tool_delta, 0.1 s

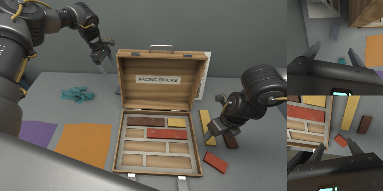R 289 528 217, 0 100 0, 94 0 34, 74. L -196 501 599, 27 96 -9, -31 -1 -95, 90. Base. Head 17 52. Camera 709, 0 78 62, 100 0 0

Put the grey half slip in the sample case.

R500500500 L490501547500501500496 B500500500 E499500
